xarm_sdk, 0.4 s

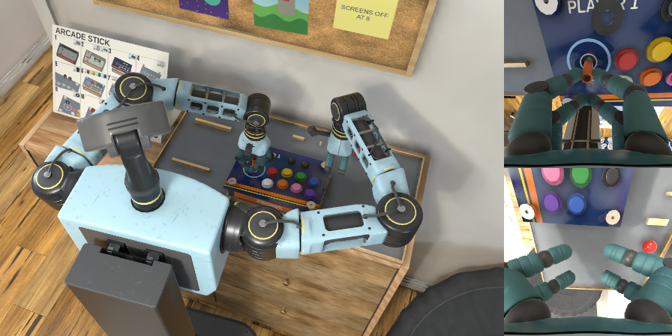R 435 -354 160, 0 0 -100, 100 -2 0, 31, tips 19 -24 109, 19 24 110, -19 23 109, -19 -23 109. L 406 -119 117, -3 7 -100, -15 -99 -6, 8, tips 18 11 131, 19 -13 131, -19 -6 130, -19 5 130. Base. Camera -392 -354 1227, 57 17 -81, 26 -96 -1
right.set_servo_cartesian([435.5, -354.2, 160.4, 180.0, 0.0, 88.9])
right.set_gripper_position(239)
right.move_thumb(18.5, -23.7, 109.1)
right.move_index(18.6, 23.9, 109.5)
right.move_middle(-18.6, 23.3, 109.3)
right.move_ring(-18.6, -23.3, 109.3)
left.set_servo_cartesian([406.3, -118.9, 116.9, -176.4, 2.3, -8.4])
left.set_gripper_position(59)
left.move_thumb(18.4, 11.0, 131.1)
left.move_index(18.6, -12.9, 130.9)
left.move_middle(-18.6, -6.4, 130.1)
left.move_ring(-18.6, 4.8, 130.3)
base.move(0.0, 0.0, 0.0)

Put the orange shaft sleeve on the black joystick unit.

right.set_servo_cartesian([435.5, -354.2, 160.4, 180.0, 0.1, 88.9])
right.move_index(18.6, 24.0, 109.4)
right.move_middle(-18.6, 23.6, 109.6)
right.move_ring(-18.6, -23.6, 109.6)
left.set_servo_cartesian([406.6, -118.4, 98.1, -176.5, 2.1, -8.6])
left.set_gripper_position(0)
left.move_thumb(18.4, 1.4, 127.0)
left.move_index(18.6, 3.3, 123.4)
left.move_middle(-18.6, 5.6, 124.0)
left.move_ring(-18.6, -7.2, 124.0)
